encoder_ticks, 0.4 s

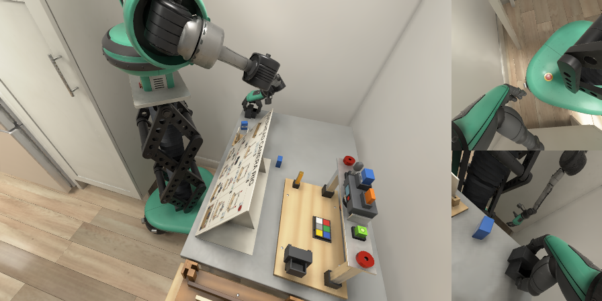R joints 63 9 -102 49 -57 60 60, 428 32 839, 14 16 -98, -75 66 0, 45, tips 15 15 124, 24 74 126, 7 75 125, -9 41 57, -21 40 52. L joints 0 8 -4 20 32 -26 -38, 70 271 516, -64 5 -76, -74 23 64, 96, tips 15 12 123, 21 -106 124, 4 -106 125, -13 -107 122, -28 -104 102. Torso joints 411. Base. Camera -77 -771 1484, 28 64 -72, 92 -38 3
2769,2153,891,2607,1401,2735,2732,45,15,15,124,24,74,126,7,75,125,-9,41,57,-21,40,52,2047,2139,2004,2277,2413,1748,1614,96,15,12,123,21,-106,124,4,-106,125,-13,-107,122,-28,-104,102,411,0,0,2048

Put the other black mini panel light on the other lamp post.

2828,2226,895,2685,1400,2825,2684,30,17,42,118,23,61,123,6,61,122,-10,42,56,-22,42,51,2047,2139,2004,2277,2412,1748,1614,96,15,12,123,21,-106,124,4,-106,125,-13,-107,122,-28,-104,102,411,0,0,2048
